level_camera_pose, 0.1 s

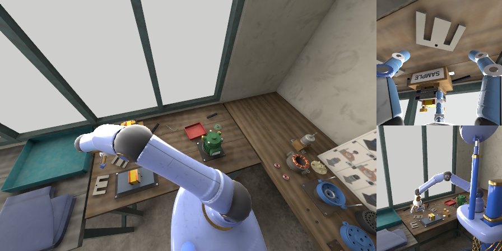R -410 679 349, -1 93 37, -85 -21 49, 127, tips 0 -72 146, 62 36 147, -62 36 146. Base. Camera 755, 0 79 61, 100 0 0
R398670337499593537415479549127t500500500i500500500m500500500 B500500500

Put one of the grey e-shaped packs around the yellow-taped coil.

R398670337499595531441475577127
